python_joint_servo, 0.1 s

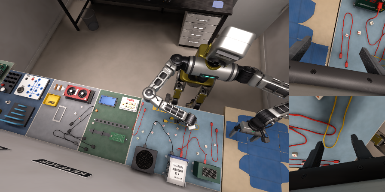R joints 88 29 -90 103 98 -79 137, 395 -32 932, -11 22 -97, -90 -44 0, 62. L joints 116 65 -98 123 86 -83 58, 439 250 1065, 44 0 -90, 0 -100 0, 110. Torso joints 393. Base. Camera 609 -270 1935, -32 -13 -94, -24 97 -5
right.servo_j([1.540, 0.507, -1.575, 1.805, 1.705, -1.376, 2.390])
right.gripper.move(0.062)
left.servo_j([2.033, 1.132, -1.709, 2.143, 1.500, -1.452, 1.016])
left.gripper.move(0.110)
torso.move(0.393)
base.move(0.000, 0.000, 0.000)

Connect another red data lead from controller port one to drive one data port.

right.servo_j([1.538, 0.507, -1.576, 1.804, 1.703, -1.375, 2.384])
